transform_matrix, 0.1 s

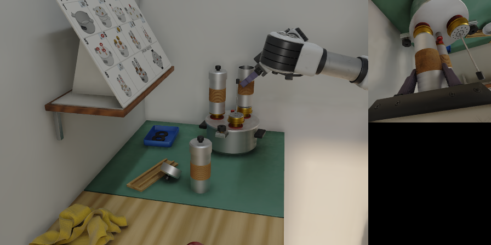R 722 -234 245, 71 -1 -70, 1 100 -1, 59. Base. Camera 466 1092 633, 33 -86 -38, -94 -35 -1
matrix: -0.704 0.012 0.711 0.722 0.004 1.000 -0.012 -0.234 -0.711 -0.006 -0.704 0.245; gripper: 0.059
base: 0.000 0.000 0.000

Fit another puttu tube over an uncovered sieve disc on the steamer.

matrix: -0.703 0.012 0.711 0.722 0.004 1.000 -0.013 -0.234 -0.711 -0.006 -0.703 0.240; gripper: 0.050
